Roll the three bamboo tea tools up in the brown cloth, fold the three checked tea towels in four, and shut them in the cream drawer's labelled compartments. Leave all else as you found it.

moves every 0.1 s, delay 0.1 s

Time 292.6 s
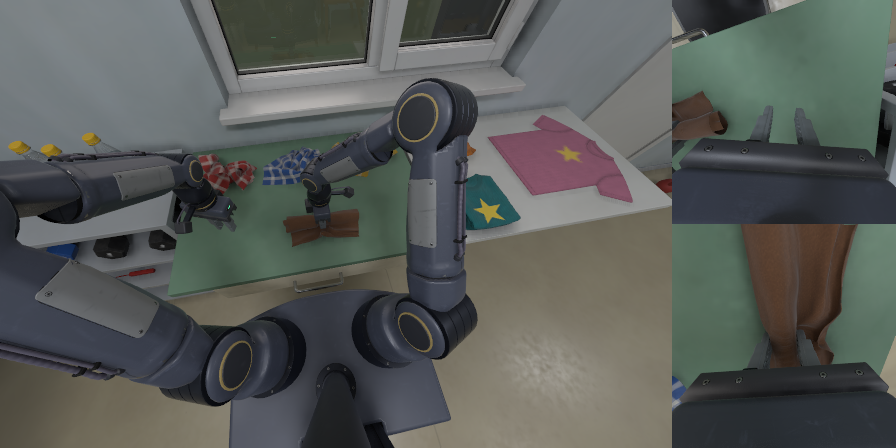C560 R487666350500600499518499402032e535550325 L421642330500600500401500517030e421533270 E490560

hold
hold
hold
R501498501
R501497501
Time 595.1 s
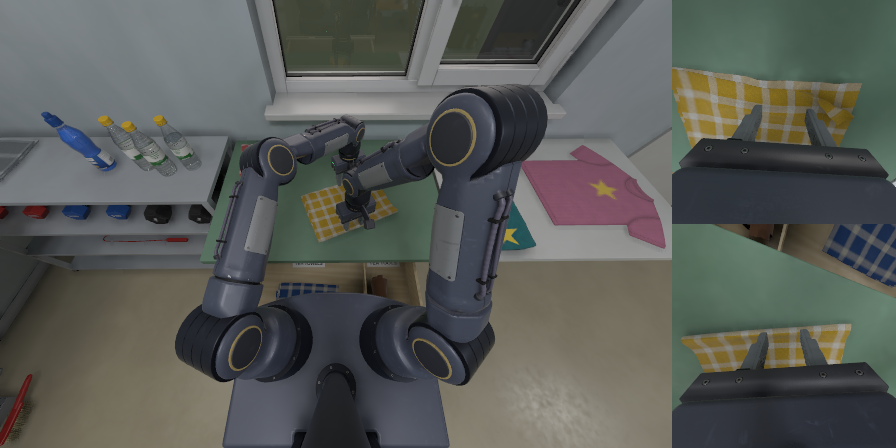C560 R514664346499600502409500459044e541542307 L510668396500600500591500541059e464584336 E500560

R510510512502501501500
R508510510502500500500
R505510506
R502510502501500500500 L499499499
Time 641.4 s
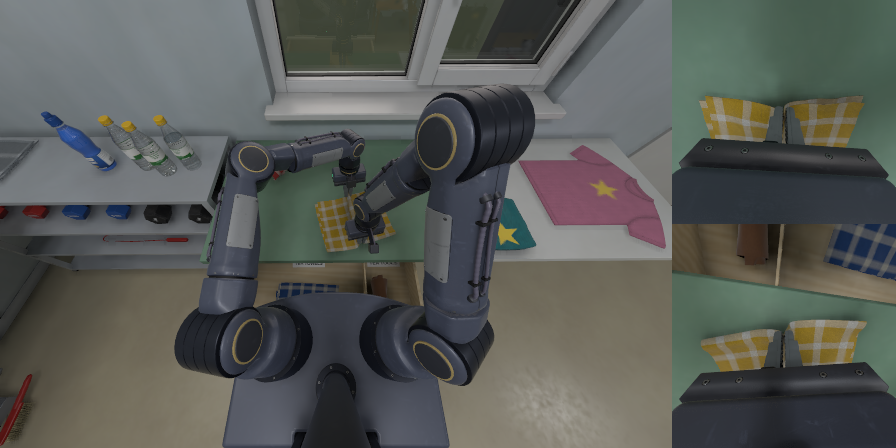C560 R520672334499600505403500477003e537541305 L510672384501600495598500521004e452591339 E500560

R500488499 L500486499
R500486499 L500484499
R501485499 L500484499
R501483499 L499482499
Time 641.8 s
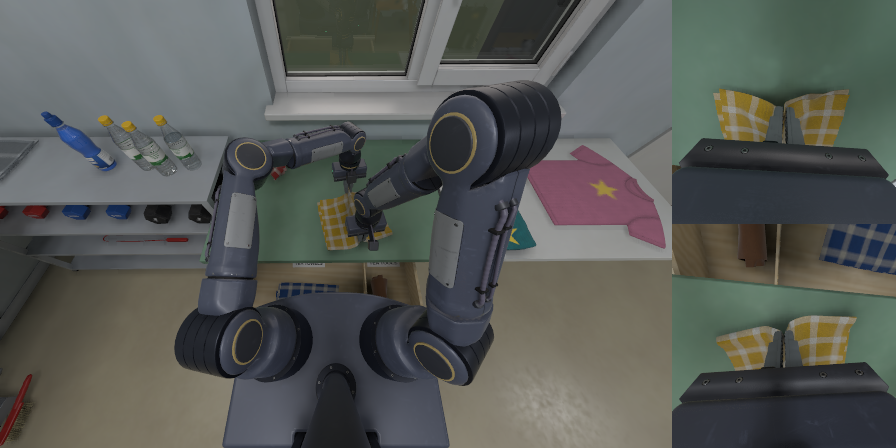C560 R520667334499600505402500480003e539538301 L510666384501600495598500520004e452588338 E500560

R501482499 L499481499
R500481499500499499500 L500481499500499500500e498495498
R500480500 L499481499
R501480500 L498481499500499500500
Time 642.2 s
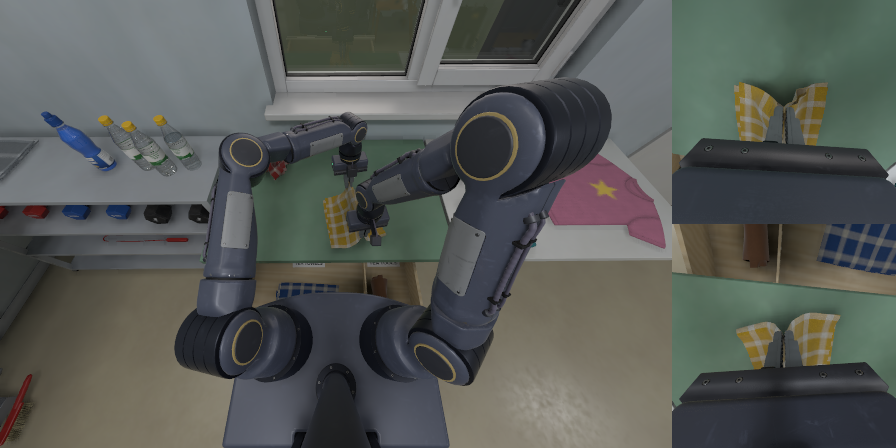C560 R521659334499600505402500480003e543535295 L510659384501600495598500520004e451584337 E500560

R501481499500499500500 L499481499
R501482499 L499481499500499500500
R500482500500499500500 L499482499
R500483500500498500500 L499484499500498500500
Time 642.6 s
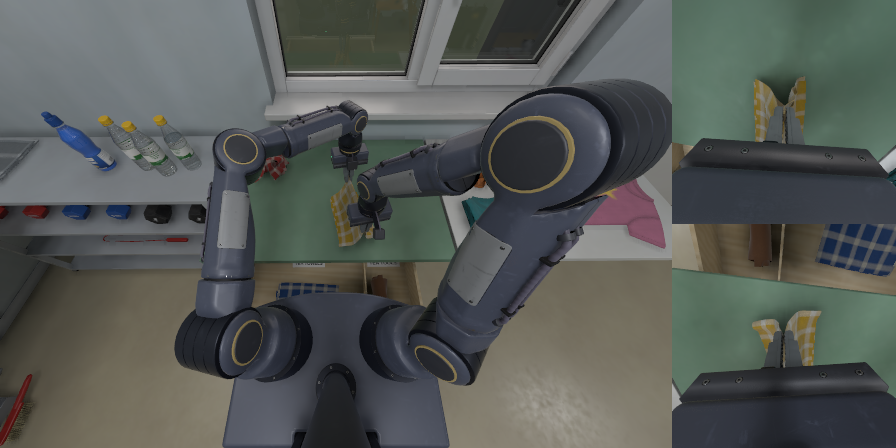C560 R521651334499600505402500478003e548532289 L510651384501600495598500522004e450580336 E500560

R501484500500498500500 L498484499
R502484500500497500500 L495483499500497500500
R502484501500495500500 L493484499500495500500
R502485502500494500500 L491485499500493500500
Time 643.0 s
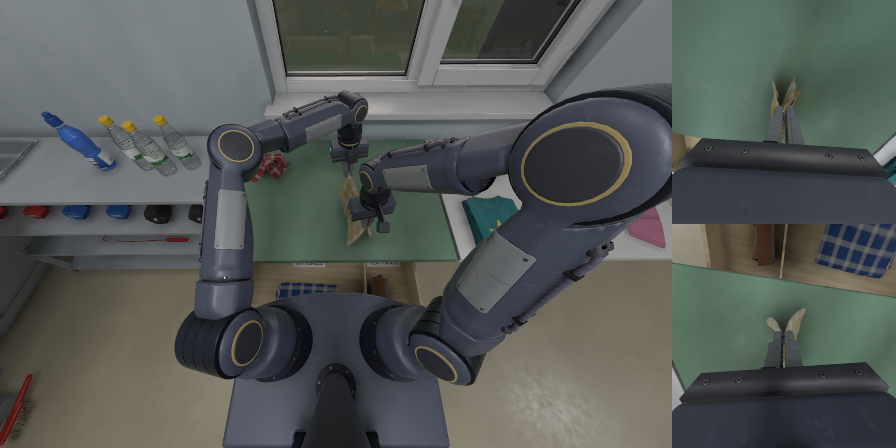C560 R522644335499600505403500475003e552530285 L509644384501600495597500525004e450577335 E500560

R501487503500493500500 L489486498500493500500
R501490503500492500500 L487489499500492500500
R501493504500492500500 L487493499500491500500
R500496506501491500500 L486496499500491500500
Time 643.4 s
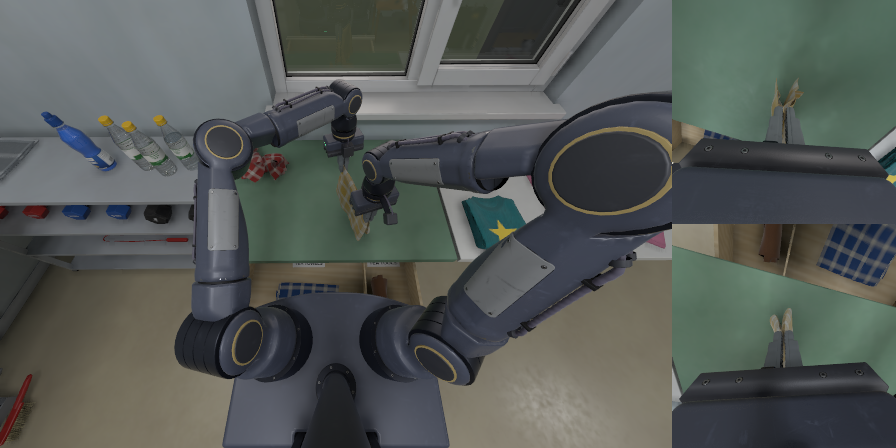C560 R522638336498600504406500465003e556530283 L504638384502600495594500535004e446573333 E500560

R499498507501490499500 L484498499500490500500
R498499509500489499500 L481499499500488500500
R497499511500487500500e495503509 L479499499500487500500e481498496
R496499513500486500500 L478499499500487499500
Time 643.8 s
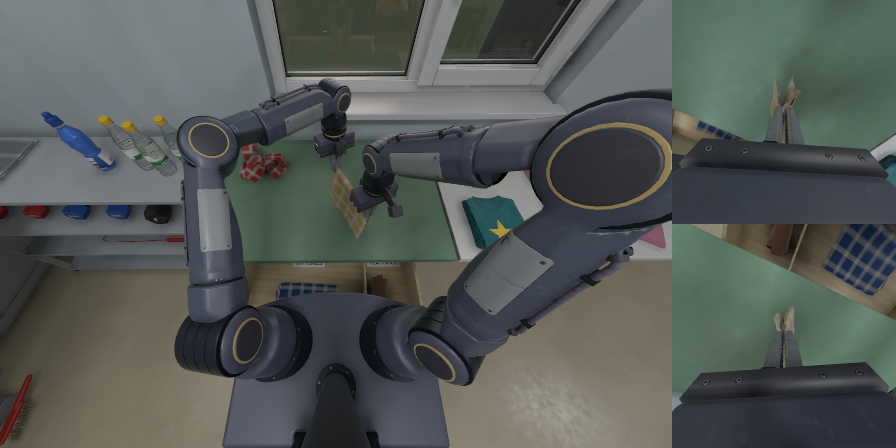C560 R522637340498600505413501451003e556530285 L497637384502600495587500549004e441571331 E500560

R496499514500486500500 L477499499500486500500
R496500515500485500500 L475499499500485500500
R496500516501485500500 L475499499500485500500
R495499517501485500500 L476499498500485500500
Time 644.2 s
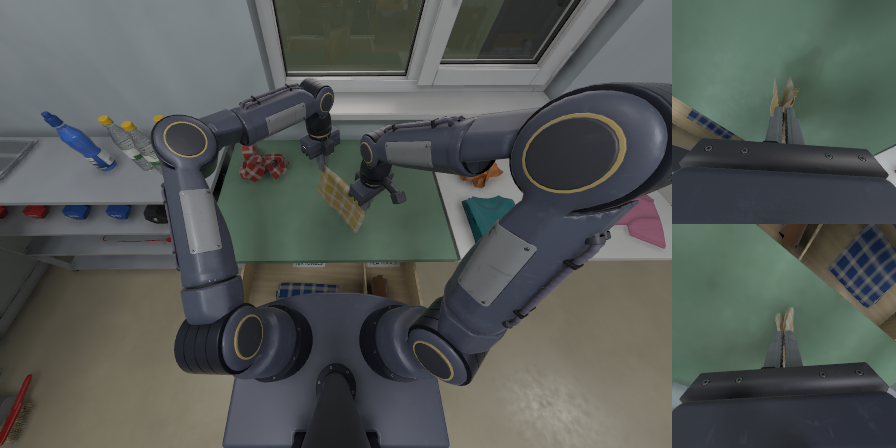C560 R520637346497600503425500434003e554532289 L487637383503600496575500566004e433568328 E500560

R495499517500485500500 L476499498500485500500
R495499517500486500500 L478499499500486500500
R495499518500486500500 L479499499500486500500
R494500518501486500500 L481499499500486500500
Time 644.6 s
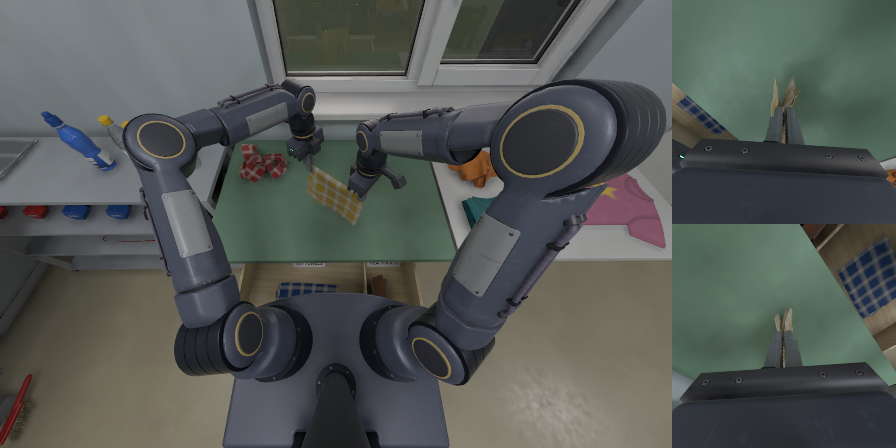C560 R518637354496600503441500419003e553535295 L477637383504600497559500581004e426565325 E500560

R493500519501486500500 L482499499500486500500
R492499520501485500500 L482499498501485500500
R491499522501485500500 L482499498501484500500
R490499524502485500500 L482499498502484500500
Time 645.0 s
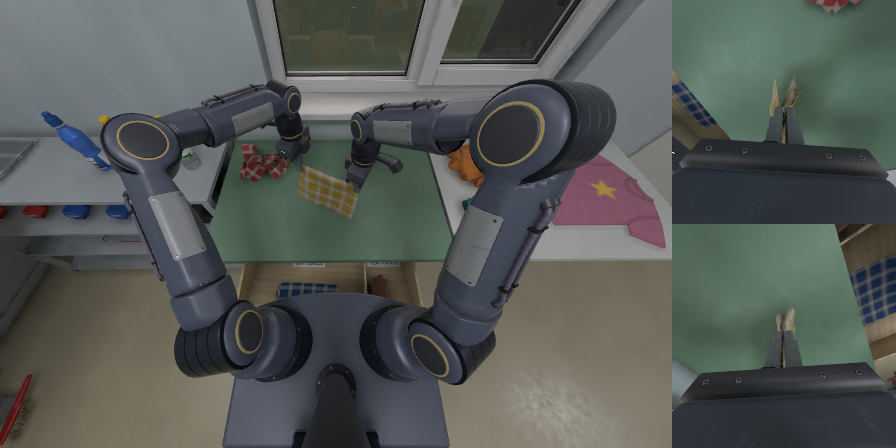C560 R515637363496600503460501408003e551538302 L469637383505600499540499592004e421563321 E500560

R489500524502484500500 L482499498502485500500
R489499523502485500500 L483499498501486500500
R490499522502486500500 L485499499501486499500e491498494
R491499520502488500500 L487499499502487500500e492498494
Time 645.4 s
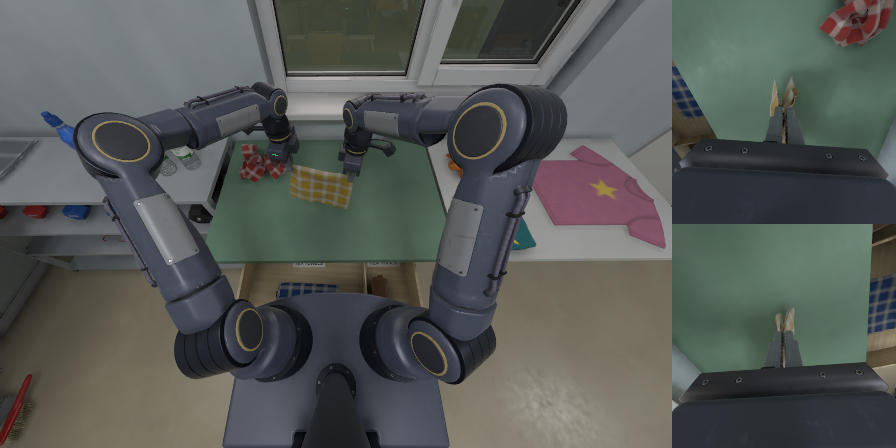C560 R510637373495600504482503402003e549544310 L461637382505600502518497598004e418560317 E500560

R492500518502490500500 L489499498502489500500
R494500513502492500500 L492499498501492500500
R496499508501494500500 L494499498500494500500
R498499504 L497499499
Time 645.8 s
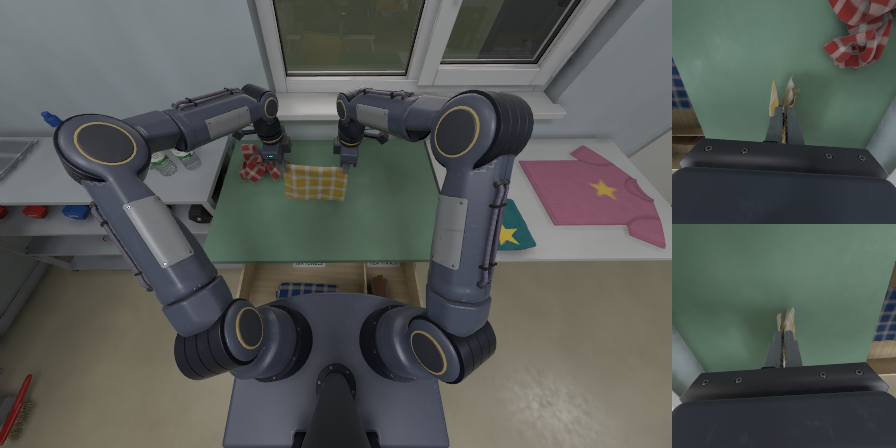C560 R507637381495600505498505400003e547548315 L456637382505600505502495600004e415558314 E500560

R500499501500499500500
hold
hold
hold
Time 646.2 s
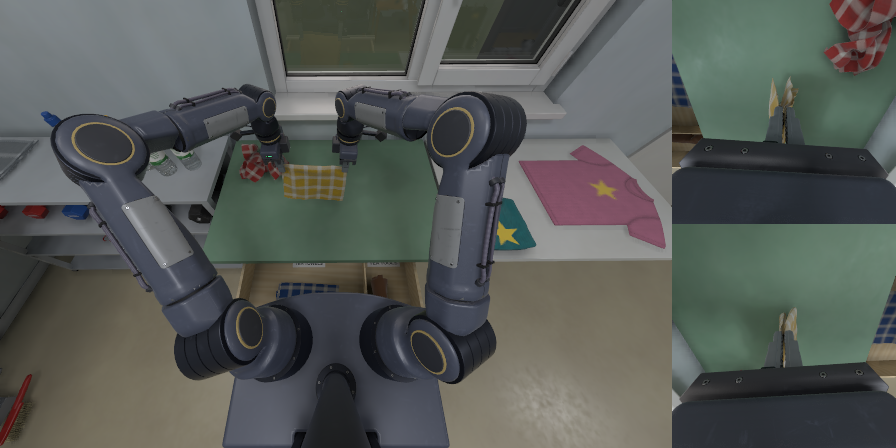C560 R506637382494600505501505400003e546549316 L455637382505600505500495600004e415558313 E500560

hold
L502499499
hold
hold
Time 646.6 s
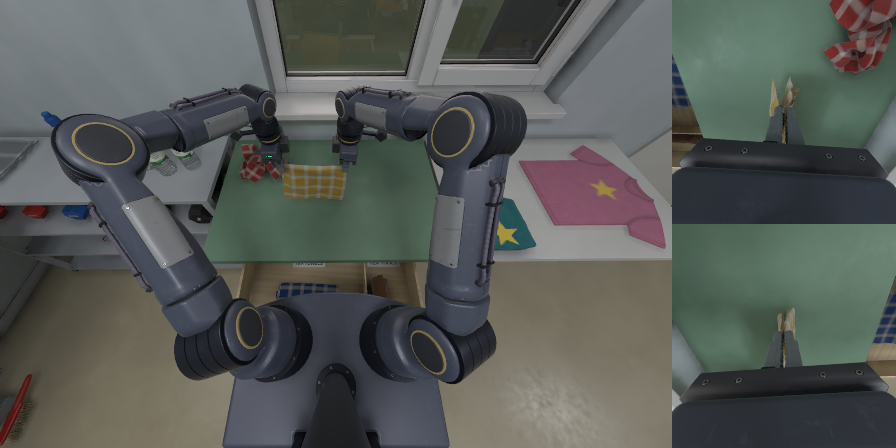C560 R506637382494600505500505400003e546549316 L456637382505600505500495600004e415558313 E500560

hold
hold
hold
hold
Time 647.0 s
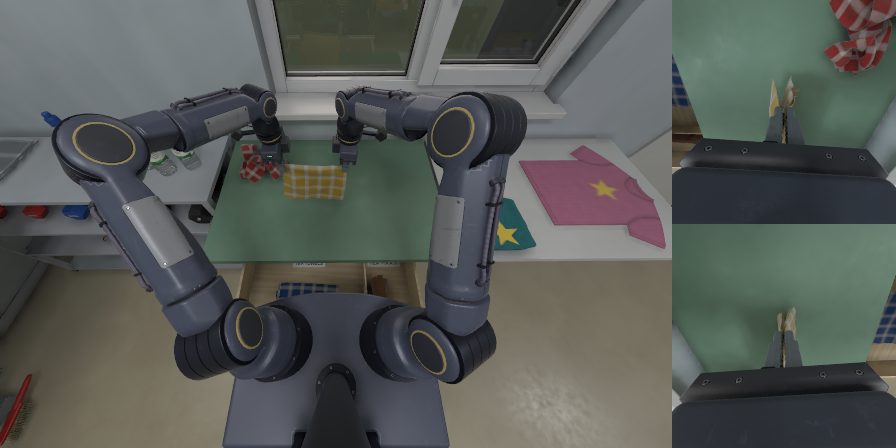C560 R506637382495600505500505400003e546549316 L456637382505600505500495600004e415558314 E500560

hold
hold
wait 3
B498500500
B490501500
